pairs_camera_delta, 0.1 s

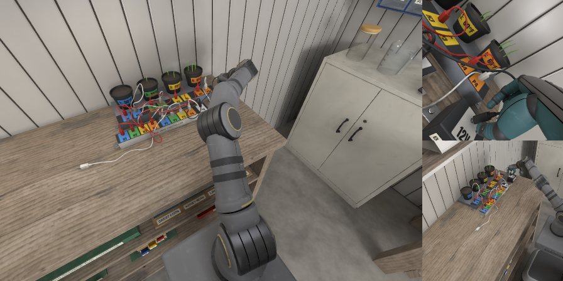R 56 -232 860, 1 44 90, -57 -74 37, 15, tips 11 20 104, 14 58 105, 5 36 57. Base. Head -30 49. Camera 570, 0 -66 -75

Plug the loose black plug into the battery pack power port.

position x=+0 y=-4 z=-3 rotation rx=-8.0 ry=+5.7 rz=+20.9 grip=-1 thumb thumb_x=+1 thumb_y=+2 thumb_z=+0 index index_x=+0 index_y=-1 index_z=+0 middle middle_x=+0 middle_y=+1 middle_z=+6
